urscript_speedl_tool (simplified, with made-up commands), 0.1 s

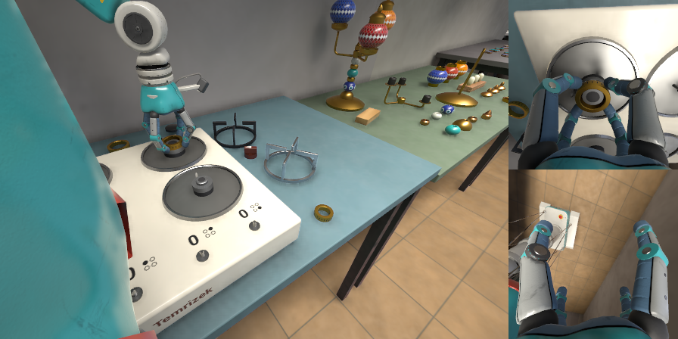R 407 -4 -235, 0 100 1, 15 1 -99, 126, tips 0 -73 123, 72 0 123, 0 72 123, -72 0 123. L -181 249 426, 0 100 -1, 98 0 -21, 45, tips 0 28 123, 29 0 123, 0 -30 123, -30 0 123. Base. Head 52 38. Camera 343, 0 61 79, 100 0 0

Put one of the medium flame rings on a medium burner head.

right: speedl(in_tool([0.000, 0.000, 0.000, 0.00, 0.00, 0.00]), a=5)
right: rq_move(0)
right: set_thumb([0.000, 0.000, 0.000])
right: set_index([0.000, 0.000, 0.000])
right: set_middle([0.000, 0.000, 0.000])
right: set_ring([0.000, 0.000, 0.000])
left: speedl(in_tool([0.000, 0.000, 0.000, 0.00, 0.00, 0.00]), a=5)
left: rq_move(152)
left: set_thumb([0.000, 0.023, 0.000])
left: set_index([0.012, 0.000, 0.000])
left: set_middle([0.000, 0.000, 0.000])
left: set_ring([-0.010, 0.000, 0.000])
set_base([0.000, 0.000, 0.00])
set_head([0.00, 0.00])
